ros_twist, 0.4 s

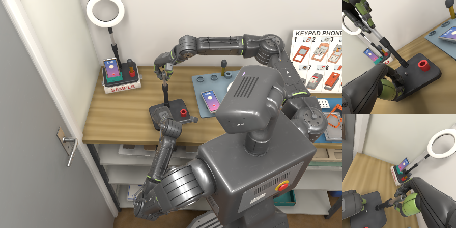R 562 29 212, 1 0 -100, 85 52 1, 8, tips 15 36 123, 23 58 125, 6 60 125, -9 40 60, -21 39 54. L 482 79 32, 29 -4 -95, -95 13 -30, 1, tips 15 -40 123, 24 -56 125, 6 -56 125, -10 -40 66, -22 -39 60. Base. Camera -313 385 1148, 57 -24 -78, -45 -89 -5

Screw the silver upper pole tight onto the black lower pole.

right_twist: {linear: {x: 0.005, y: 0.005, z: 0.002}, angular: {x: -0.01, y: 0.01, z: -2.00}}
right_gripper: {position: 0.000}
right_thumb: {thumb_x: 0.003, thumb_y: 0.001, thumb_z: -0.003}
right_index: {index_x: 0.000, index_y: -0.005, index_z: -0.004}
right_middle: {middle_x: -0.002, middle_y: -0.002, middle_z: -0.002}
right_ring: {ring_x: 0.001, ring_y: 0.002, ring_z: -0.004}
right_little: {little_x: -0.002, little_y: 0.005, little_z: -0.008}
left_twist: {linear: {x: 0.000, y: 0.000, z: 0.000}, angular: {x: 0.00, y: 0.00, z: 0.00}}
left_gripper: {position: 0.022}
left_thumb: {thumb_x: 0.000, thumb_y: 0.000, thumb_z: 0.000}
left_index: {index_x: 0.000, index_y: 0.000, index_z: 0.000}
left_middle: {middle_x: 0.000, middle_y: 0.000, middle_z: 0.000}
left_ring: {ring_x: 0.000, ring_y: 0.000, ring_z: 0.000}
left_little: {little_x: 0.000, little_y: 0.000, little_z: 0.000}
cmd_vel: {linear: {x: 0.000, y: 0.000}, angular: {z: 0.000}}
